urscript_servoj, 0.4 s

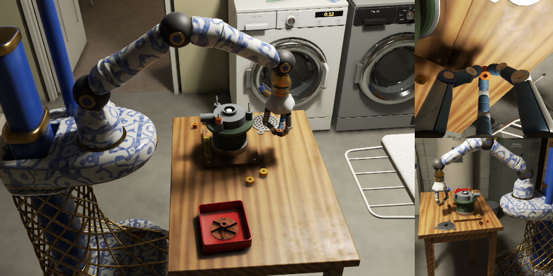R joints 5 49 9 71 -8 60 2, 637 4 884, 1 0 -100, 100 5 1, 10, tips 0 -11 146, 13 7 147, -11 6 146. Torso joints 508. Base. Camera 410 -1197 1784, -1 80 -61, 100 -3 -4
servoj([0.0882, 0.8500, 0.1622, 1.2475, -0.1371, 1.0459, 0.0360])
rq_move(237)
set_thumb([0.000, -0.011, 0.146])
set_index([0.013, 0.007, 0.147])
set_middle([-0.011, 0.006, 0.146])
set_torso([0.508])
set_base([0.000, 0.000, 0.0000])

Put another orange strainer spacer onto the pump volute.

servoj([0.0992, 0.6455, 0.1890, 1.3252, -0.1161, 1.1793, -0.0047])
rq_move(255)
set_thumb([0.000, 0.003, 0.139])
set_index([-0.007, -0.004, 0.134])
set_middle([0.007, -0.004, 0.134])
set_base([0.000, 0.000, 0.0003])
